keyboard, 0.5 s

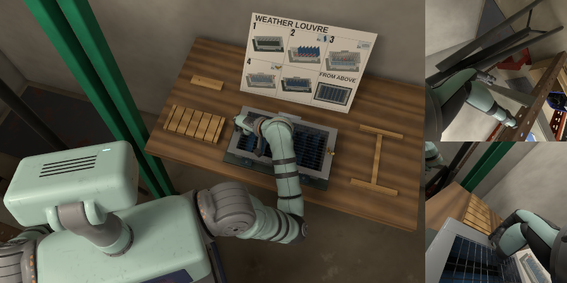R 37 1021 563, -25 95 21, -72 -32 61, 0, tips 18 37 68, 15 37 104, 5 37 63. L -515 1230 379, -58 49 -65, 51 -40 -76, 81, tips 13 10 103, 18 -89 104, 3 -90 105. Base. Camera 1968, -4 89 45, 100 5 0

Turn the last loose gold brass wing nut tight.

R> a7 w7 e1 index -1 2 1
